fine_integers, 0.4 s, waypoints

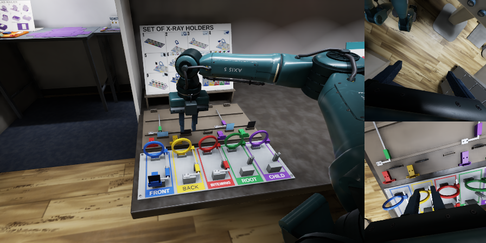R 485 -274 105, 0 0 -100, -35 -94 0, 27. L 285 379 243, 0 0 -100, 0 100 0, 110. Base. Head -29 37. Camera 105 -42 463, 70 -39 -60, -48 -87 0
48537,-27396,10455,30892,-5612,1,2687,28452,37909,24253,-35,31407,7,11000,0,0,0,-5060,6466

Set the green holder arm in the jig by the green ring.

59902,-23256,6109,30934,-5621,154,2987,28454,37893,24227,-32,31410,-10,11000,10,-9,0,-5036,6467
